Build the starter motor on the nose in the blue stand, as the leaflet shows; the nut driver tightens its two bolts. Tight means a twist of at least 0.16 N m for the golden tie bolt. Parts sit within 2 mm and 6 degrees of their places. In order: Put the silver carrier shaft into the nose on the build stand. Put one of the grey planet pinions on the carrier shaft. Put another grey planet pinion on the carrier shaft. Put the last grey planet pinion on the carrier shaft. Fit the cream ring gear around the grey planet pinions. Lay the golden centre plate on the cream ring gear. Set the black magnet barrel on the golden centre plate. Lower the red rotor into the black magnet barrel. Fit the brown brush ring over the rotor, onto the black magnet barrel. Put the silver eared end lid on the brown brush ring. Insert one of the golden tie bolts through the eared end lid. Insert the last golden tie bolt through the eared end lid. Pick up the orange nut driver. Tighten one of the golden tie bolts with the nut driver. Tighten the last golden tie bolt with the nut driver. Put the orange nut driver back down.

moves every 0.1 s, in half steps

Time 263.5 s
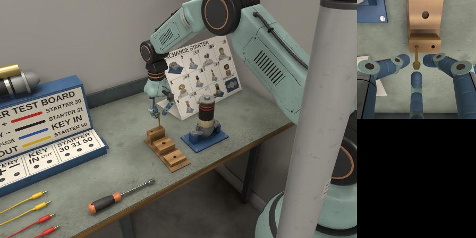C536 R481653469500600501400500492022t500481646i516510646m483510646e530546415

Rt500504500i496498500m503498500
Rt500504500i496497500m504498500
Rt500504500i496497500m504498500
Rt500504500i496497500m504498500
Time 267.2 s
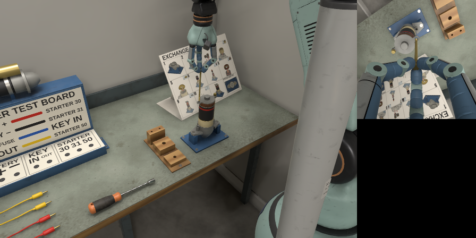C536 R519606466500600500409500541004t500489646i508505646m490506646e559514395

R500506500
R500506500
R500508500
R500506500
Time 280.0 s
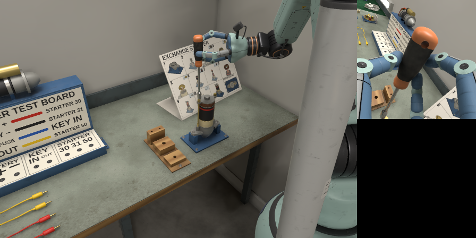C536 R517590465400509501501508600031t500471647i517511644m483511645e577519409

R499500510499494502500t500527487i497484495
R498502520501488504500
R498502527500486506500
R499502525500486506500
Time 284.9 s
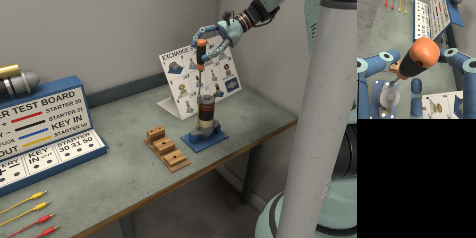C536 R519593468421554470467503594053t500465646i530517646m470517647e574521411

R494490498524468455500
R492490498525464457500
R493492496526458462500
R495494496527454464500
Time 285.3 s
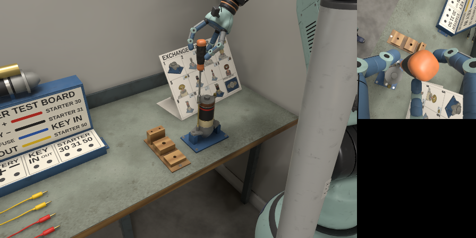C536 R519593467452580465441500581053t500465646i530517646m470517647e568520408

R495494496529448465500
R493494494532444470500
R493494494533438474500
R496494493533434479500
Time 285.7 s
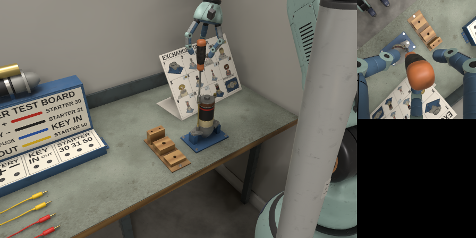C536 R519592467485595474412499548053t500465646i530517646m470517647e561519405

R498496493534426485500
R500498494534420491500
R502498494533412495500
R502498494527408500500
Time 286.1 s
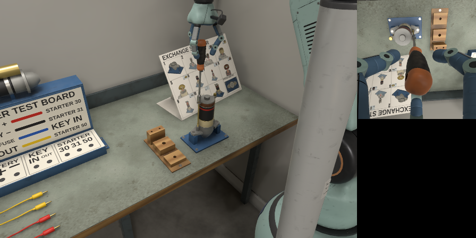C536 R519591466499600492400499496053t500465646i530518646m470517647e560515396

R501500496518400503500
R501500498510396503500
R500500500504392501500
R499500502500392500500
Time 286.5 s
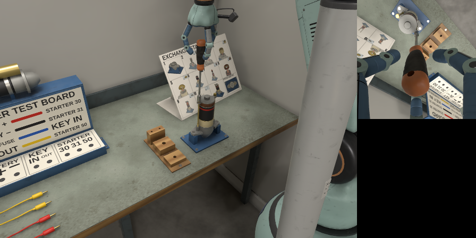C536 R519591466500600500439500421053t500465646i530518646m470517647e561512392

R500500500500394500500
R500500500500396500500
R500500500500414500500
R500500500500438500500
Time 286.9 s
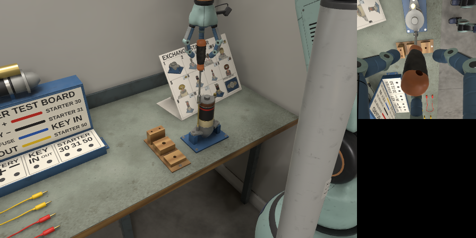C536 R519591466500600500503500400053t500465646i530518646m470517647e561512392

R500500500502464501500
hold
R500500500500498500500
hold
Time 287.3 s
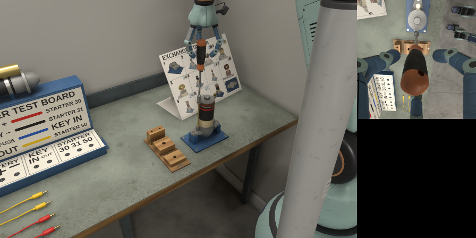C536 R519591466499600500514500401053t500465646i530518646m470517647e561512392

Rt500503500i497498500m503498500
Rt500504500i496498500m505498500
Rt500504500i496498500m505498500
Rt500504500i496498500m505497500
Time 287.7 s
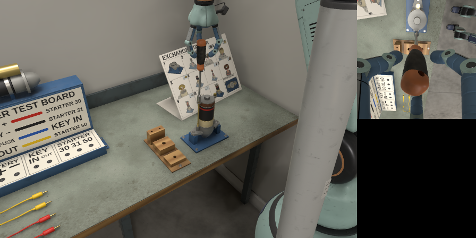C536 R519591466499600500514500401045t500469646i527516646m474515647e561512392

Rt500504500i496498500m504497500
Rt500504500i496498500m504497500
Rt500504500i496498500m504497500
Rt500504500i496498500m505497500
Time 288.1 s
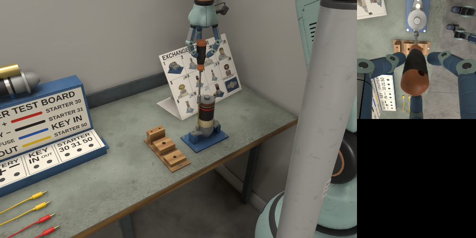C536 R519591466499600500514500401034t500474646i522513646m479512647e561512392

Rt500504500i496497500m505498500
Rt500504500i496497500m505497500
Rt500499500i499499500m500500499
Rt500506498i493496497m509495496
Rt500513494i484491491m518490490
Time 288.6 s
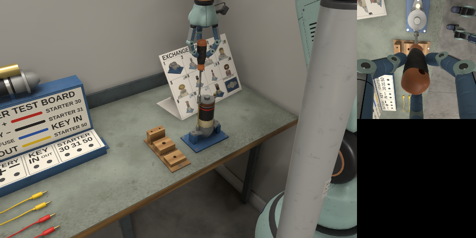C536 R519591466499600500514500401029t500476647i520511647m481511647e561512392

Rt500520491i476487486m525486485
R500500500500502500500t500514493i482490490m519489489
R500500500500522500500t500512495i484492492m516490491
R500498500500548500500
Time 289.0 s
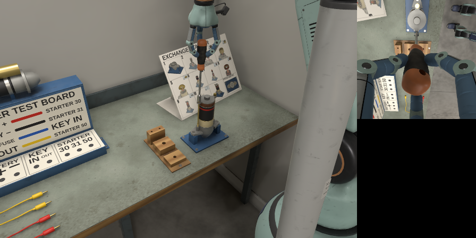C536 R519591466499600500507500400026t500478646i519511646m483510646e561512392

R500498500500576500500
R500500500500596500500t500514494i481490490m519489489
R501500498500604500500t500516493i479489489m521488488
R501498498498608499500t500518492i477488487m523487486
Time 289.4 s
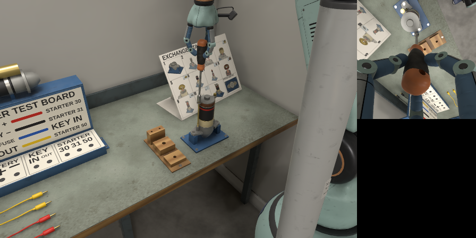C536 R519591466500600501444500417026t500478646i519511646m483510646e561512392

R500498500498608499500
R499500502500608500500t500517492
R500500500500606500500
R501498498499608502500
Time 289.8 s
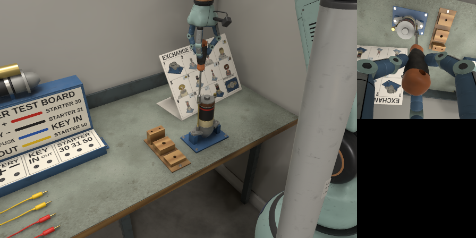C536 R519591466500600500401500484026t500478646i519511646m483510646e561512392

R502500501499608502500
R502500501500608500500
R500500500498610499500
R498500499498608499500
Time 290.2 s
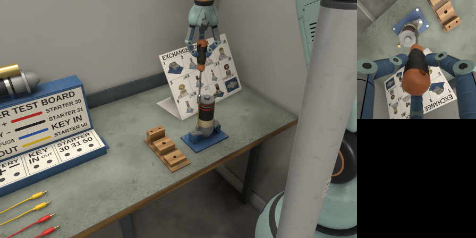C536 R519592466500600500420500560026t500478646i519511646m483510646e561512392

R500500500500610500500
R500498500500608500500
R500498500499606502500
R500500500499610502500
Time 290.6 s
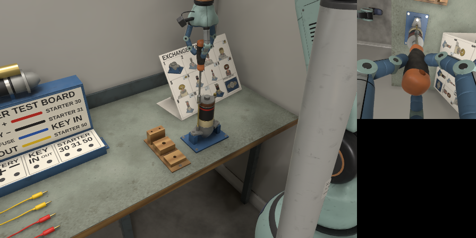C536 R519592466500600500479500598026t500478646i519511646m483510646e561512392

R500500500500610500500
R500500500500608500500i476489487m523486486
R500500500500608500500
R502498499500610500500
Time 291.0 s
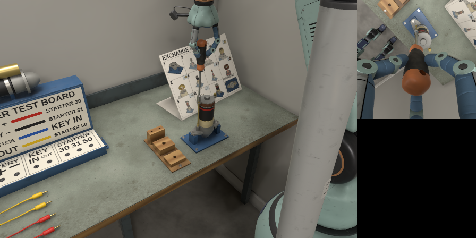C536 R519592466500600500565500576026t500478646i518511646m483510646e561512392

R501500498500608500500
R500500500499608502500
R500500500499608502500
R500500500500604500500
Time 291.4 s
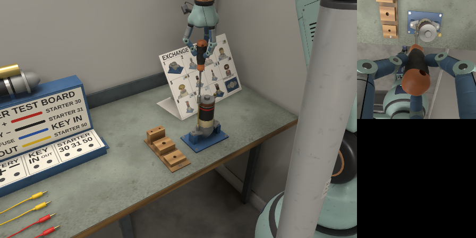C536 R519592466499600500599501515026t500478646i518511646m482510646e561512392

R500498500500570500500
R500498500500530500500
Rt500516493i478489488m522488487
Rt500511495i484493492m517491491
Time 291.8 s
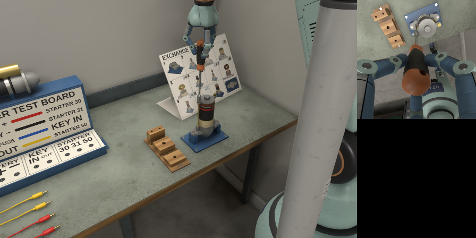C536 R519592466499600501596501473026t500478646i518511646m482510646e561512392

Rt500510496i486494494m515492493
R500500500500498500500t500504498i494497497m506497497
R500500500500496500500t500499500i501500500m499500500
R500500500500478500500t500497500i502501500m498501500
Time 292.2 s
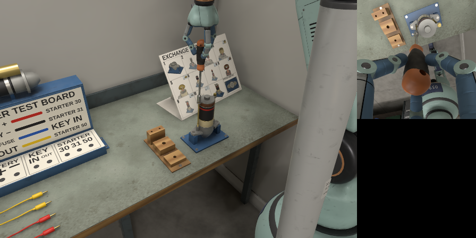C536 R519592466499600500597501476029t500477646i520512646m481511647e561512392

R500500500500452500500t500496500i503502500m497502500
R500500500500424500500
R500500500500406500500t500499500m497502500
R500500500501394498500i502501500m497502500
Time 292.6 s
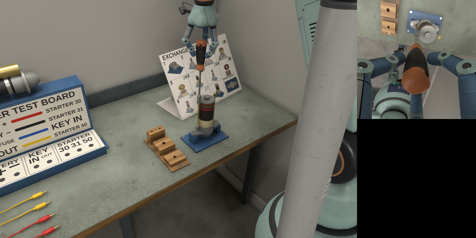C536 R519592466499600500594500535036t500473646i522513646m478513647e561512392

R500500500501392498500t500499500
R500500500500392500500
R500500500500392500500t500499501
R500498500500392500500
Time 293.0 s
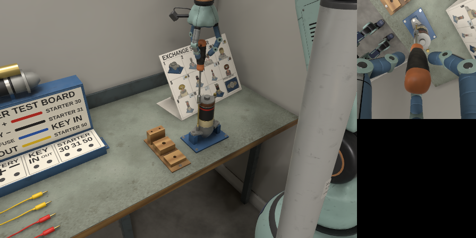C536 R519592466500600500539500592039t500472646i524514646m476514647e561512392

R500498500500394500500
R500500500500392500500
R500500500500392500500
R500500500500392500500
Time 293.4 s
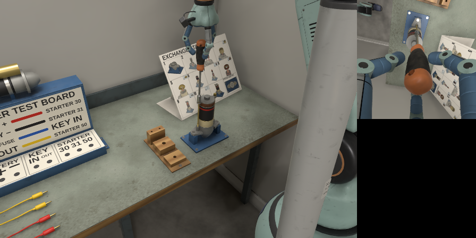C536 R519591466500600500460500592039t500472647i524514646m476514647e561512392

R500500500500392500500
R500500500500392500500
R500500500500392500500
R500500500502394501500
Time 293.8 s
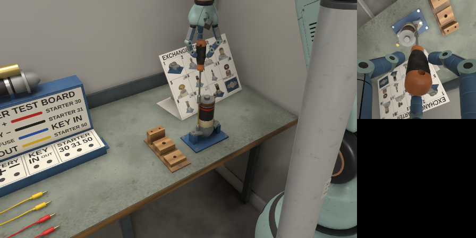C536 R519591466499600500406499533039t500472647i524514646m476514647e561512392

R500500500502392501500
R500500500501392498500
R500500500501392498500
R500500500500394500500
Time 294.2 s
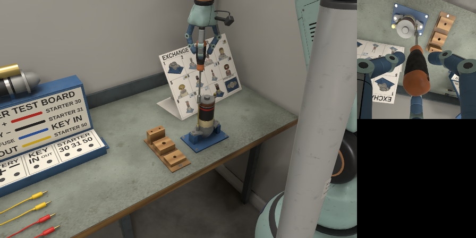C536 R519591466500600500411500454039t500472647i524514646m476514647e561512392

R500500500500394500500
R500500500502394501500
R500500500502390501500
R500498500501392498500
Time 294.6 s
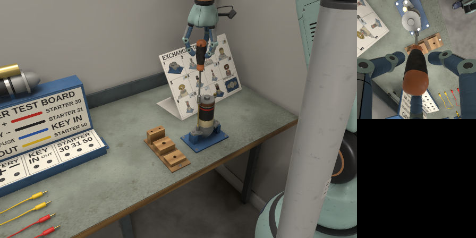C536 R519591466499600500472500404039t500472647i524514646m476514647e561512392

R500500500501396498500
R500500500500428500500
R500500500500472500500
hold
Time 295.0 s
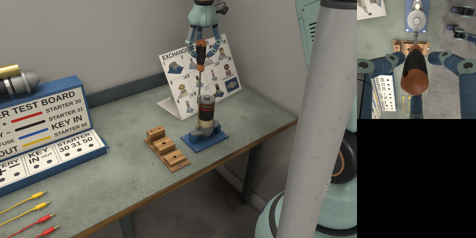C536 R519591466500600500514500401039t500472647i524514646m476514647e561512392

hold
Rt500506500i497498501m505497500
R500500500500502500500
R500500500500504500500t500506500i496497500
R500500500500508500500i495497500m501500500
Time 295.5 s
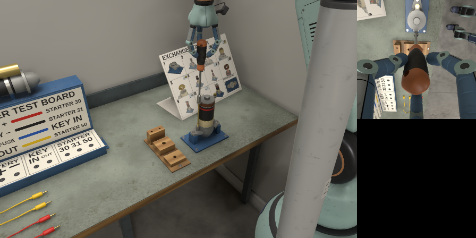C536 R519591466500600500512500401031t500477647i521512647m480512647e561512392

R500500500500526500500t500500499i495497500
R498500501499550502500t500503499i498499499m502498499
R498500501499578502500t500510496i490494495m512492495
R498500501500598500500t500516493i484491490m519488490
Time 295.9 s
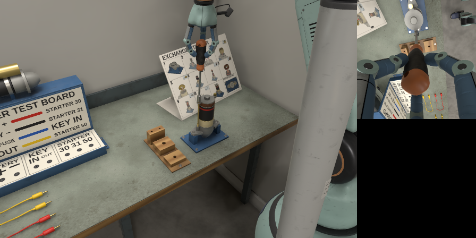C536 R519591466499600500476500403028t500479647i519511647m480512647e561512392

R498500501500606500500t500517492i481489489m521487488
R498500501500608500500t500518492i479488488m523486487
R500498500498608499500t500520490i477487486m525485485
R500498500498610499500
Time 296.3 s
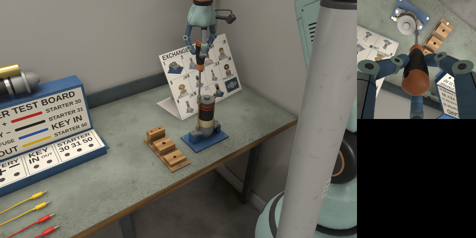C536 R519591466500600500414500449026t500480646i518510646m481512647e561512393

R500498500500610500500
R500498500500608500500m524484485
R500498500499606502500
R500500500499608502500
